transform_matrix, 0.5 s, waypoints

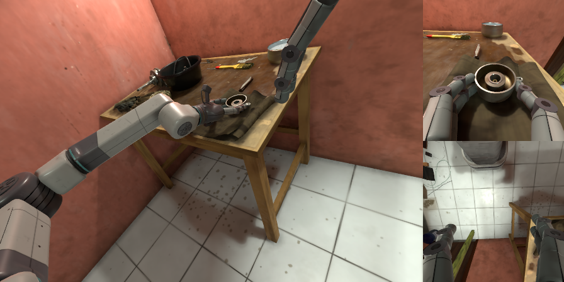R 561 69 252, 0 0 -100, 0 100 0, 126, tips 0 -75 146, 12 74 147, -12 74 147. L 813 428 30, 91 -10 -40, -11 -99 0, 67, tips 0 45 150, 12 -40 150, -12 -37 151. Camera 348 61 374, 51 60 -62, 54 -78 -31
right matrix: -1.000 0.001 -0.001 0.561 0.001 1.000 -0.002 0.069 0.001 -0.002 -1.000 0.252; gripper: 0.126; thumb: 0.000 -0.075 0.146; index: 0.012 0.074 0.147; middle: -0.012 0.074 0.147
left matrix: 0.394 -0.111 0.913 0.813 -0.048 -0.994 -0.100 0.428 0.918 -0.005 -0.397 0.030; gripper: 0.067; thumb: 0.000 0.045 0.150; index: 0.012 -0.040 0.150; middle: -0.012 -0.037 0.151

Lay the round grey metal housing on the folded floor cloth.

right matrix: -1.000 0.001 -0.001 0.561 0.001 1.000 -0.001 0.069 0.001 -0.001 -1.000 0.251
left matrix: 0.395 -0.111 0.912 0.811 -0.048 -0.994 -0.100 0.428 0.917 -0.004 -0.398 0.031; gripper: 0.100; thumb: 0.000 0.058 0.143; index: 0.012 -0.057 0.145; middle: -0.012 -0.061 0.143
